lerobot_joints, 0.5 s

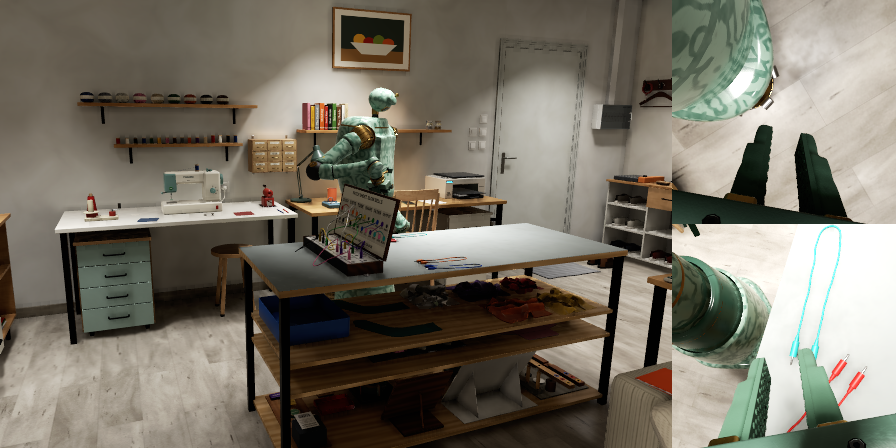R joints -46 43 38 141 113 -101 154, 205 -320 991, 13 48 -87, 96 -29 -1, 23. L joints -13 10 -16 60 27 -60 27, 105 259 554, -19 0 -98, -1 100 0, 20. Torso joints 418. Base. Camera 974 -2819 1404, -37 91 -20, 92 38 1
{"right_j1.pos": -45.9, "right_j2.pos": 42.9, "right_j3.pos": 38.1, "right_j4.pos": 141.1, "right_j5.pos": 112.9, "right_j6.pos": -101.3, "right_j7.pos": 153.8, "right_grip.pos": 21, "left_j1.pos": -13.0, "left_j2.pos": 10.5, "left_j3.pos": -15.8, "left_j4.pos": 59.5, "left_j5.pos": 27.0, "left_j6.pos": -60.3, "left_j7.pos": 26.7, "left_grip.pos": 18, "t1.pos": 418.5, "forward.pos": 0.0, "left.pos": 0.0, "turn_left.pos": 0.0}

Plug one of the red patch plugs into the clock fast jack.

{"right_j1.pos": -44.9, "right_j2.pos": 5.7, "right_j3.pos": 32.8, "right_j4.pos": 134.4, "right_j5.pos": 89.8, "right_j6.pos": -86.7, "right_j7.pos": 140.2, "right_grip.pos": 21, "left_j1.pos": -12.7, "left_j2.pos": 10.4, "left_j3.pos": -15.8, "left_j4.pos": 58.9, "left_j5.pos": 26.9, "left_j6.pos": -60.0, "left_j7.pos": 26.6, "left_grip.pos": 18, "t1.pos": 419.6, "forward.pos": 0.0, "left.pos": 0.0, "turn_left.pos": 0.0}
